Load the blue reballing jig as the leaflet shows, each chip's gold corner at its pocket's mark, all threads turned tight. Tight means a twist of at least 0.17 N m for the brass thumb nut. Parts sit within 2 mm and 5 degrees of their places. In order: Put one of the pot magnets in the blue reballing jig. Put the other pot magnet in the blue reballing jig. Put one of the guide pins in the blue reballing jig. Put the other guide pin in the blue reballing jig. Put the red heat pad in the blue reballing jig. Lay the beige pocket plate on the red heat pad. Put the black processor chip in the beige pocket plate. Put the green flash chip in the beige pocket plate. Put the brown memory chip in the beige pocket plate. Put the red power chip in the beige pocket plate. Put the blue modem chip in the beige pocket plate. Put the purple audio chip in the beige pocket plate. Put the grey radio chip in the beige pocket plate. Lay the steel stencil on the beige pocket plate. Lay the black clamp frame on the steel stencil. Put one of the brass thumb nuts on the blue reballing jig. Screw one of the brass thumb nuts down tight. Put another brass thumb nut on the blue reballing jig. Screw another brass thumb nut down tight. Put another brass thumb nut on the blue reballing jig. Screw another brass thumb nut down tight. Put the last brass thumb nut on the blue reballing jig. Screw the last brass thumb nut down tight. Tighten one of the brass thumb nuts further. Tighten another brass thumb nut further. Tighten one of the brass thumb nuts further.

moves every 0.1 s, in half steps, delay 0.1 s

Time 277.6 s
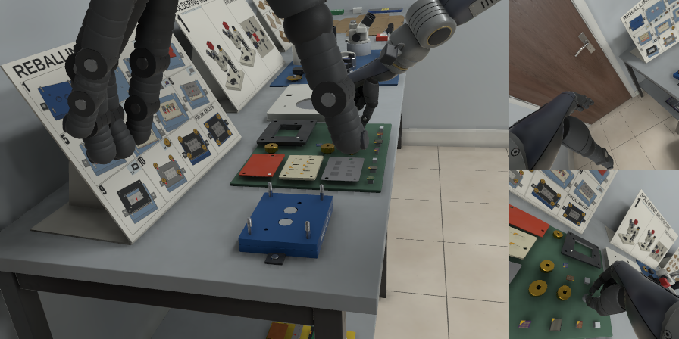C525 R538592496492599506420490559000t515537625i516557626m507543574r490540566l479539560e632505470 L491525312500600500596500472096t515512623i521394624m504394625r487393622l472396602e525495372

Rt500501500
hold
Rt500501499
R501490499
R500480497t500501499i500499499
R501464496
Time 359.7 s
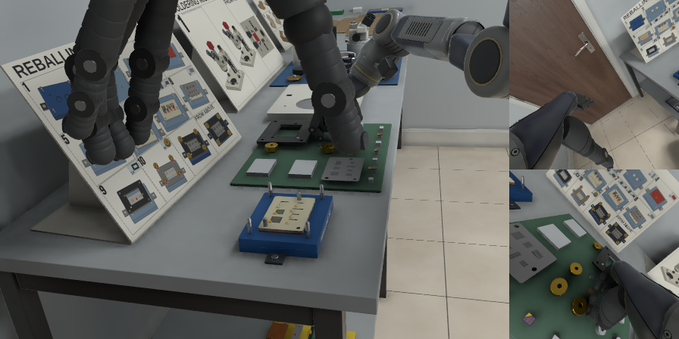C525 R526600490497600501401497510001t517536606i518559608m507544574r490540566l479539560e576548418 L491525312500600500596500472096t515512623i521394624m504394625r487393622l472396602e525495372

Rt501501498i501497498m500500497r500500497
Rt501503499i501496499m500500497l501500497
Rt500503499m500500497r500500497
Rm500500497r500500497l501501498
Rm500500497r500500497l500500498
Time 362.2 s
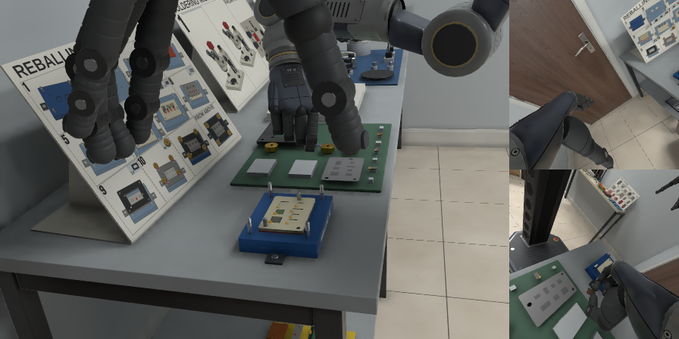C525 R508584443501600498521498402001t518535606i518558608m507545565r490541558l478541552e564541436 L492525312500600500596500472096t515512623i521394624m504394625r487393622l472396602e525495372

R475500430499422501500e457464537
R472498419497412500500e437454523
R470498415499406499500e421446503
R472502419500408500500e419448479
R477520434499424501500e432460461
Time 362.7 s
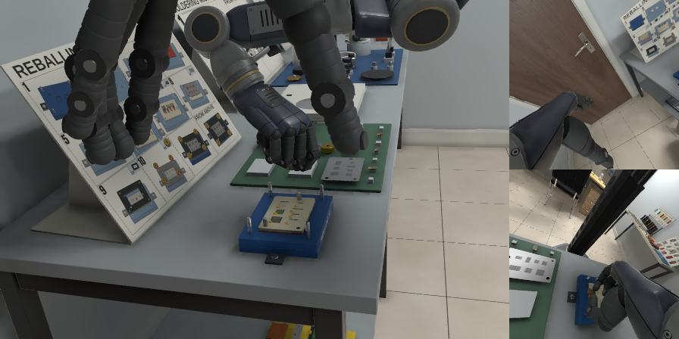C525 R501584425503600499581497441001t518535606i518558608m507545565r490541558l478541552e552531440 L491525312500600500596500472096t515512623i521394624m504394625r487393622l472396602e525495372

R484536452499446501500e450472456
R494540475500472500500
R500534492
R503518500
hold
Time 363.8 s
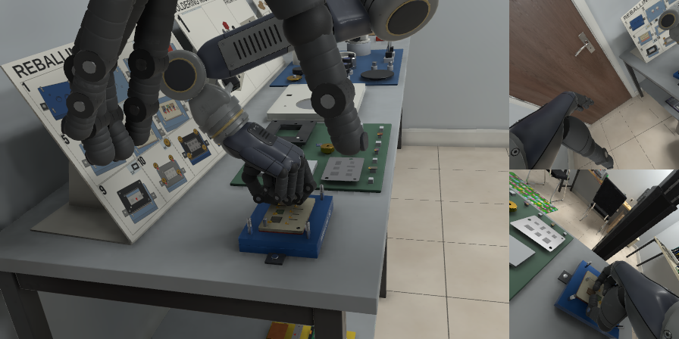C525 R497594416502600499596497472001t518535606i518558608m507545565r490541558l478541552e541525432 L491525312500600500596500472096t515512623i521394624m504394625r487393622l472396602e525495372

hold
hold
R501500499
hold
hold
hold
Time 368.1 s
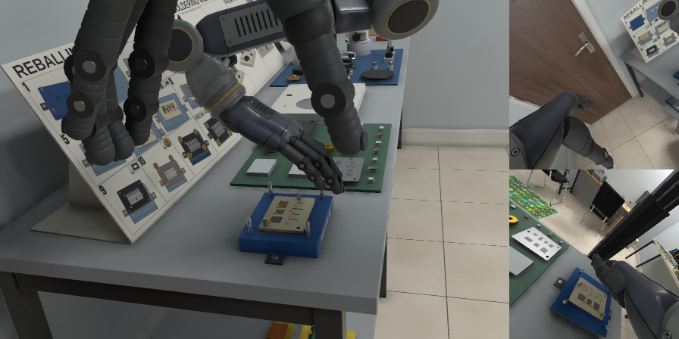C525 R497584416503600499596497472000t552588584i517598626m503594624r485603619l462603599e542525434 L491525312500600500596500472096t515512623i521394624m504394625r487393622l472396602e525495372

Rt474465496i502463496m502470461r504458452l512449458
Rt483478495i501488497m501494484l507483468
Rt493491498m500498493l503499489
R501500499t497498498m500500495r500500494l501500495
R493502504500500503500t497498498i500499500
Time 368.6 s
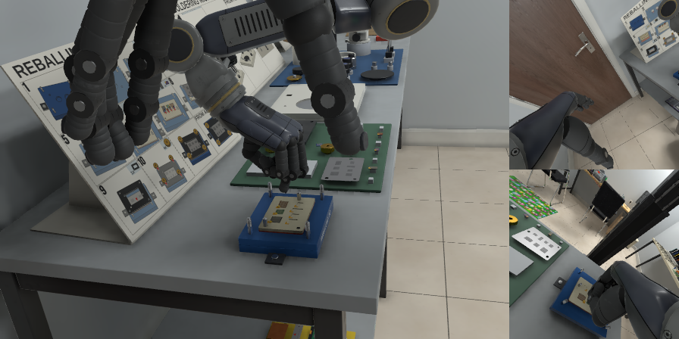C525 R497584416503600499596497472000t524546582i517549625m506543577r490540571l477539563e542525434 L491525312500600500596500472096t515512623i521394624m504394625r487393622l472396602e525495372

R481506512500500506500
R483516512502500504500
R496528504t499499500
R501522501
R503508500
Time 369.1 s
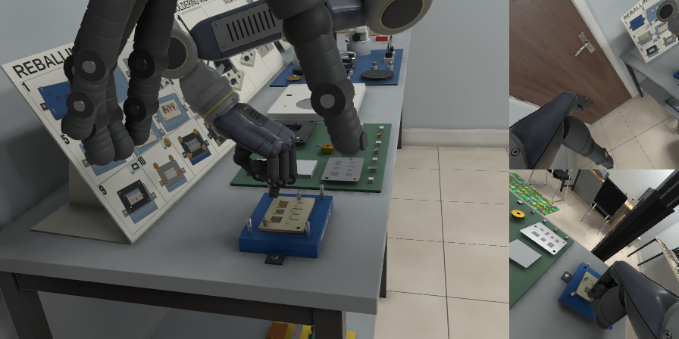C525 R494589419501600500596499472000t521544580i517548625m506544575r490540566l478539560e539523432 L491525312500600500596500472096t515512623i521394624m504394625r487393622l472396602e525495372

hold
hold
R501502499
R501506499
hold
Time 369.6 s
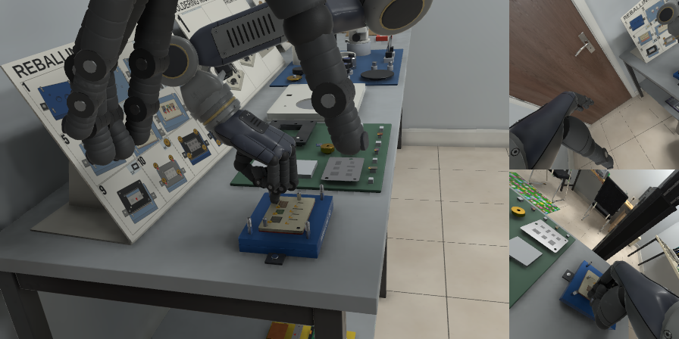C525 R494590418501600500596499472000t521544580i517548625m506544575r490540566l478539560e539523432 L491525312500600500596500472096t515512623i521394624m504394625r487393622l472396602e525495372

hold
R504502498
R506502497
R507502498
R507502498
R507502498i500502501
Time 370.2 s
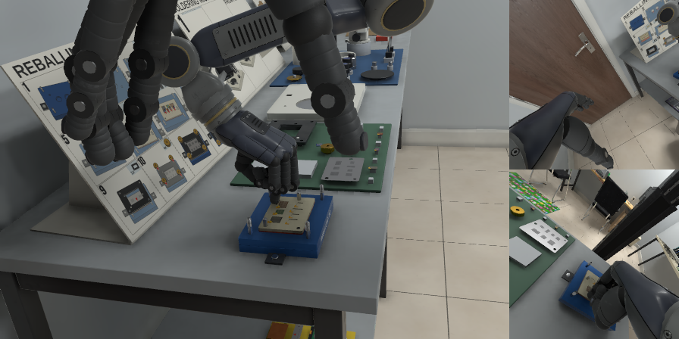C525 R495590418500600500596500472000t521544580i517546624m506544575r490540566l478539560e540524432 L491525312500600500596500472096t515512623i521394624m504394625r487393622l472396602e525495372

R507500498
R504496498i499504501
R503488500i499504501
R503480500i499502501
R504478498
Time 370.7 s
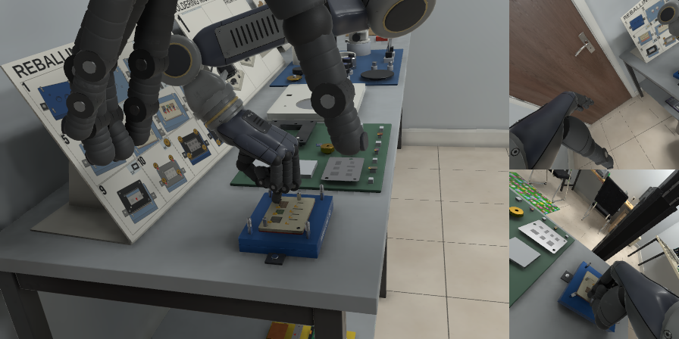C525 R495589418500600500596500472000t521544580i517547624m506544575r490540566l478539560e541524433 L491525312500600500596500472096t515512623i521394624m504394625r487393622l472396602e525495372

R501482490i500501500
R497488483
R497494486
Ri500499500
Ri500498500
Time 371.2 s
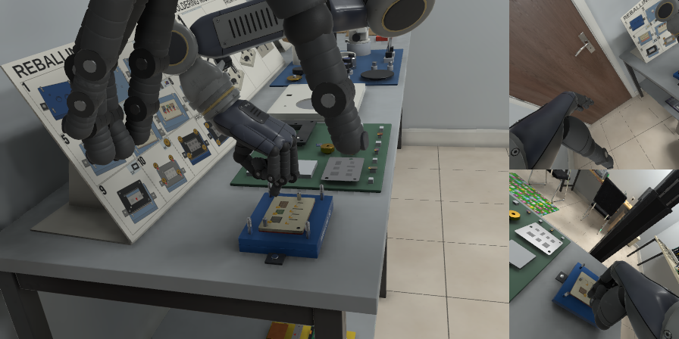C525 R494585416501600500596500472000t521544580i517548624m506544575r490540566l478539560e540524432 L491525312500600500596500472096t515512623i521394624m504394625r487393622l472396602e525495372

R503498500i500499500
Ri500501500
Rt500500508i499510503
Rt498492529i497528505
Rt496468543i497544503l501500500
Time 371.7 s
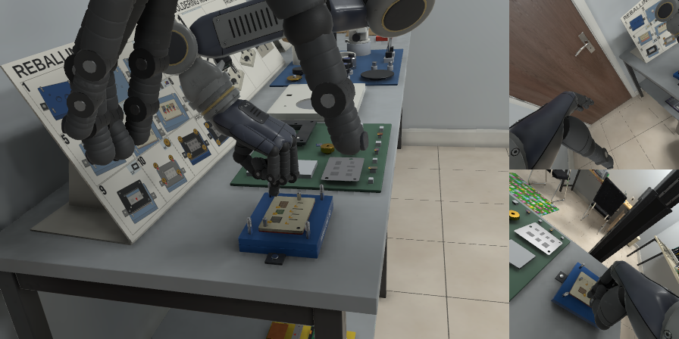C525 R495585416500600500596500472000t521544585i517551626m506544575r490540566l478539560e540524433 L491525312500600500596500472096t515512623i521394624m504394625r487393622l472396602e525495372

Rt495449534i499547498
Rt496454516i500534495
Rt498471500
Rt499488498
hold
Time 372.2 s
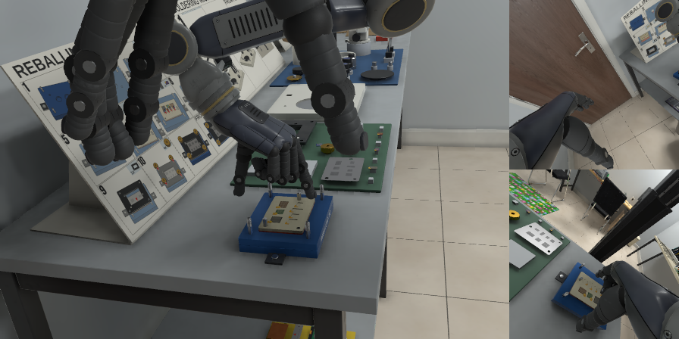C525 R495585416500600500596500472066t515492624i515603625m506544575r490540566l478539560e540524433 L491525312500600500596500472096t515512623i521394624m504394625r487393622l472396602e525495372

R504498501500502500500t500506501i500496501
R512494514500516500500t500515501i500488501e515504522
R522492526500534500500t500515499i500488501
R530494539500546500500t500512494i500491499
R534496546500554500500t500510488i500490489
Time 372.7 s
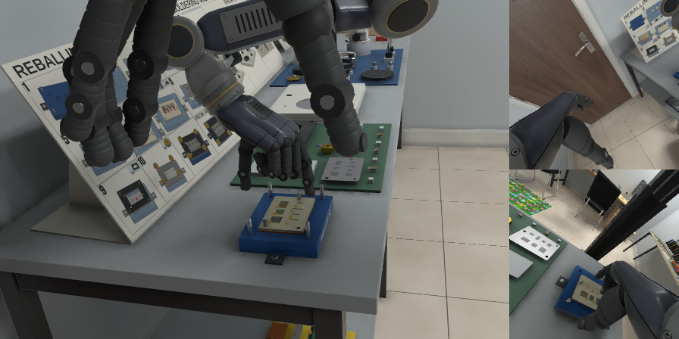C525 R497584419500600500590500456050t515503624i515592626m506544575r490540566l478539560e547528439 L491525312500600500596500472096t515512623i521394624m504394625r487393622l472396602e525495372

R537498548500558500500t501511485i501488484
R536500547500558500500t501511488i501489484
R536500547500556500500t501513493i501491491
R535498544501556501500t501512497i501490497
R535498544501558501500t501512499i501489500
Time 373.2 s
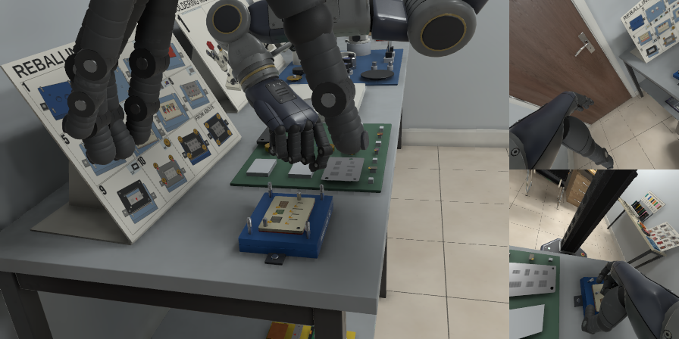C525 R507584433500600500555500416024t516521607i516575608m506544575r490540566l478539560e565538443 L491525312500600500596500472096t515512623i521394624m504394625r487393622l472396602e525495372

R536500547500558500500t501507499i501488500
R536500547499556499500i501495500
R534500546501556499500i501494500
R534500546501556499500t500502500i500499499
R535498544500556500500t500500499i501492497m500500498r500500499l501501499
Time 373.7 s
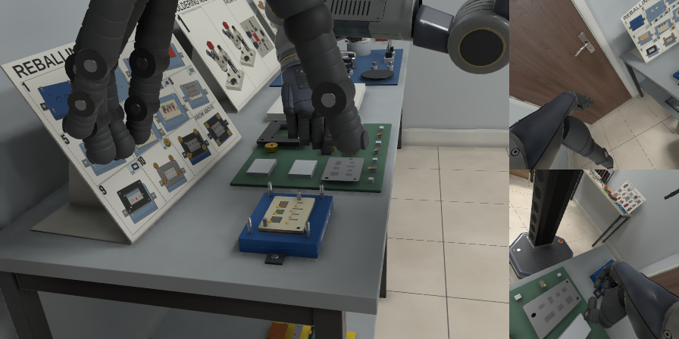C525 R516584446500600500503500400008t518530606i518563608m506544575r490540566l478539560e580544439 L491525312500600500596500472096t515512623i521394624m504394625r487393622l472396602e525495372

R535498544500558500500t500500501i500498500m500500499r501500500l501500500
R534498546501558499500t500502499i500496499
R536500547501556499500t501512495i502491495m500500498r500500498l500500498
R534500546501556501500t500502499i500498499m500500501r499500500l500501500
R535498544501556501500t501506498i501495498m500500499r500500498l500501499
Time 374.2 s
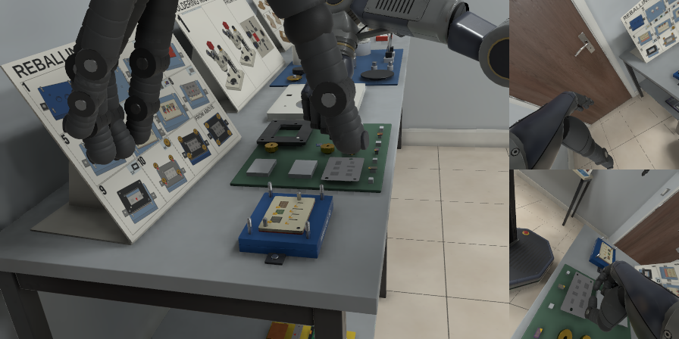C525 R526584459500600500451500413000t518537604i519555604m506543572r490540565l479539558e589548431 L491525312500600500596500472096t515512623i521394624m504394625r487393622l472396602e525495372

R535498544501556499500t500496503i499506504m500500502r500500502l500500501
R534500546501558499500i499505503r500500501
R534500546500558500500t499496502
R534498546500556500500
R534498546501556499500
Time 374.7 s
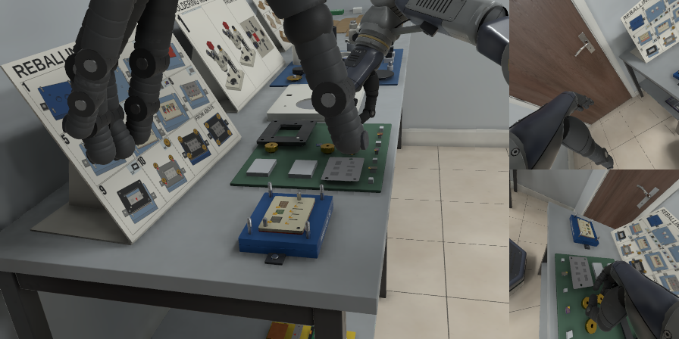C525 R535584471500600499412500452002t518534606i518560608m506543574r490540566l478539559e592550423 L491525312500600500596500472096t515512623i521394624m504394625r487393622l472396602e525495372

R535498544501556499500
R535500544500556500500
R534500546501558501500
R533504544501556499500
R531518540501550499500
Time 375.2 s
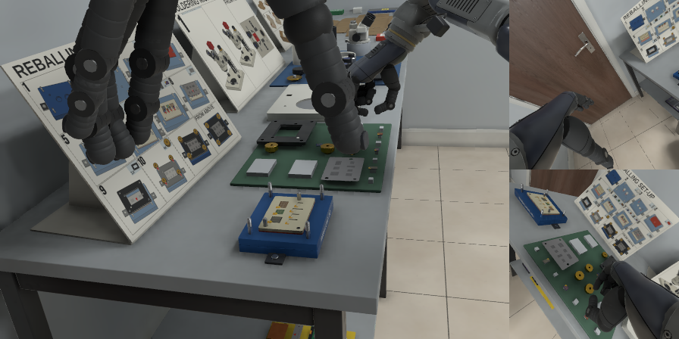C525 R543585483500600499400500499003t517534606i518560608m506543574r490540566l478539559e594551417 L491525312500600500596500472096t515512623i521394624m504394625r487393622l472396602e525495372

R527536533501540499500
R515540516500522500500
R506534503501508501500
R501520499
hold
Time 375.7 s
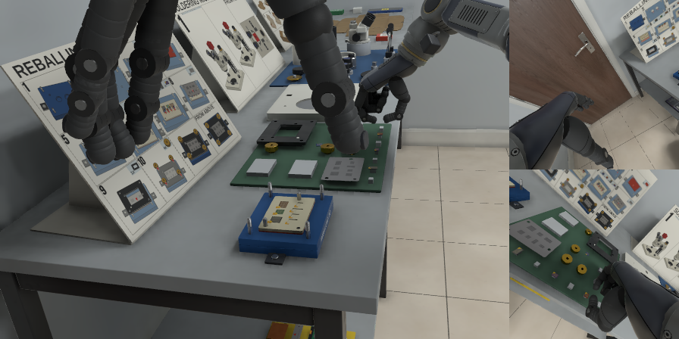C525 R548593490500600499404500528003t517534606i518560608m506543574r490540566l478539559e594551413 L491525312500600500596500472096t515512623i521394624m504394625r487393622l472396602e525495372

hold
hold
hold
R500510497
R500520497
R500520497
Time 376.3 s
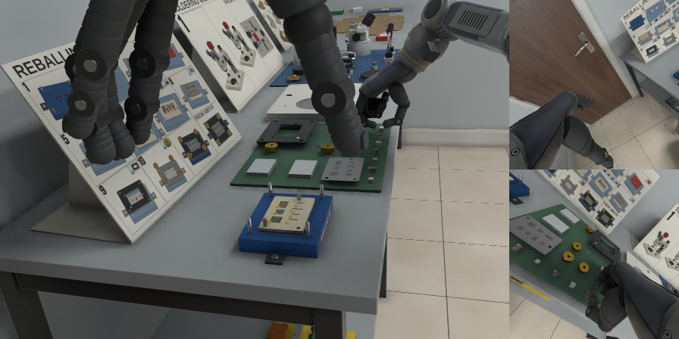C525 R548595490500600500404500528003t517534606i518560608m506543574r490540566l478539559e594551413 L491525312500600500596500472096t515512623i521394624m504394625r487393622l472396602e525495372

R501514499
R501506499
hold
hold
Rt500505500i500495500
hold
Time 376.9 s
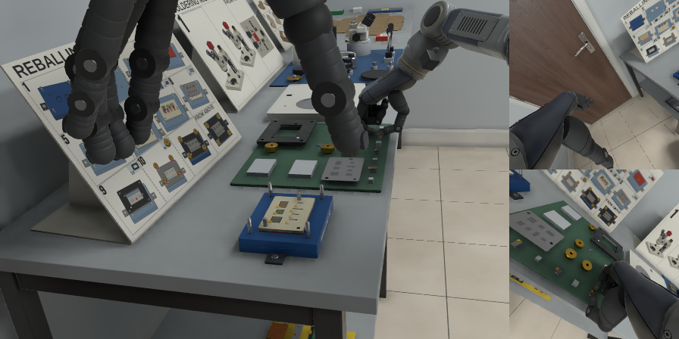C525 R548598490500600500404500528002t517535606i518559608m506543574r490540566l478539559e594551412 L491525312500600500596500472096t515512623i521394624m504394625r487393622l472396602e525495372

Ri500495500
Rt500497500i500499499
Rt501500499i501497498m500500499r500500499
Rt501502498i501496497m500500497r500500497l501500497
hold
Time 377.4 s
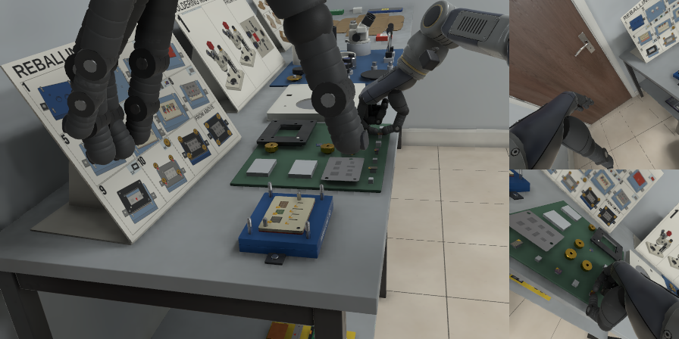C525 R548598490500600500404500528000t518536606i519556607m506543573r490540565l478539559e594551412 L491525312500600500596500472096t515512623i521394624m504394625r487393622l472396602e525495372

Rm500500497r500500497
Ri500497499m500500497r500500497l501501498
Rm500500497l501501498
Rm500500497r500500497l500500498
R501496499m500500497l500500498
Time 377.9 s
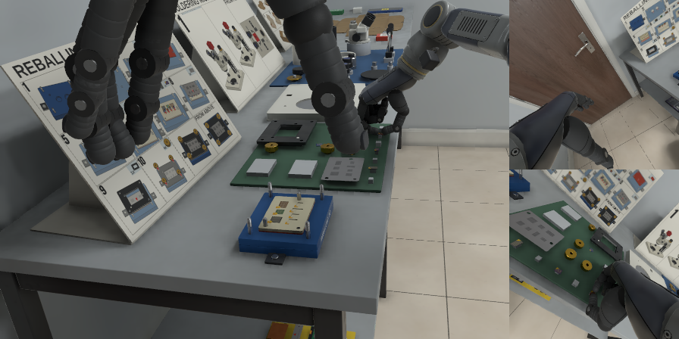C525 R548598490500600500404500528000t518536606i519555607m506543569r490540561l479540555e594551412 L491525312500600500596500472096t515512623i521394624m504394625r487393622l472396602e525495372

R501488499
R501476499t500504498m500501498r500501498l500501499
R501462499
R494452486
R480442462
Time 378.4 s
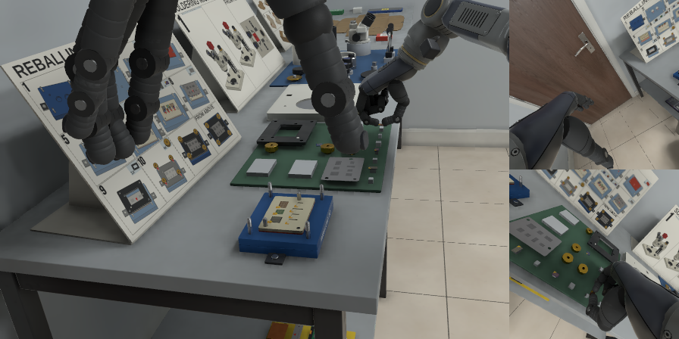C525 R548592490500600500404500528000t518536606i519555607m506544565r490541558l478541553e594551413 L491525312500600500596500472096t515512623i521394624m504394625r487393622l472396602e525495372

R464452433m500500499r500502499l500501499
R449476411
R441494396
R441500393e526488437
R440500394500500503500
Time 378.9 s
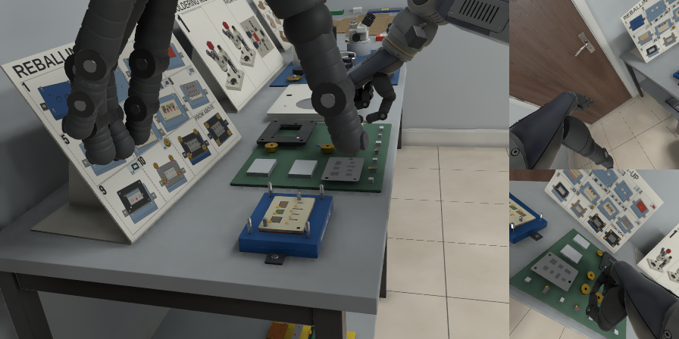C525 R534584465500600500404500528000t518536606i519555607m506544564r490543557l478542552e600549398 L491525312500600500596500472096t515512623i521394624m504394625r487393622l472396602e525495372

R440498397
R440498394
R441500396
R441498396500500503500
R440498394
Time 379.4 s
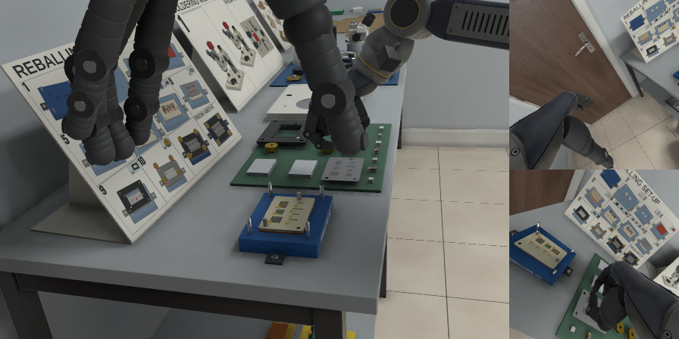C525 R517584437499600500404499528000t518536606i519555607m506544564r490543557l478542552e608546392 L491525312500600500596500472096t515512623i521394624m504394625r487393622l472396602e525495372

R441500393e502504516
R441500396501500501500
R449510411
R464530433500500503500
R479540461
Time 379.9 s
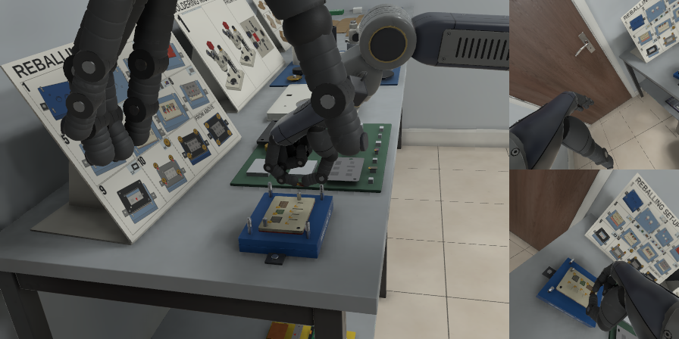C525 R502587413498600501404498528000t518536606i519555607m506544564r490543557l478542552e606549400 L491525312500600500596500472096t515512623i521394624m504394625r487393622l472396602e525495372

R494538483
R501526496
hold
hold
hold
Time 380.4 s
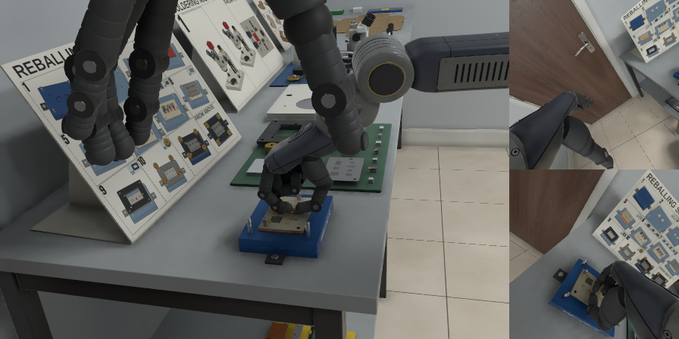C525 R501593410497600501404497528000t518536606i519555607m506544564r490543557l478542552e606549400 L491525312500600500596500472096t515512623i521394624m504394625r487393622l472396602e525495372

R503500500500504500500
R501502499500506500500
R501504499500504500500
R501502501500502500500
R503502500
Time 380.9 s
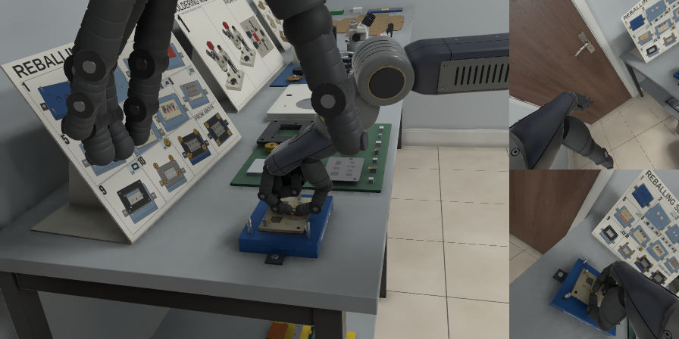C525 R501594410498600501405497531000t518536606i519555607m506544564r490543557l478542552e606549400 L491525312500600500596500472096t515512623i521394624m504394625r487393622l472396602e525495372

R503502500
R501502499
R501500499
hold
hold
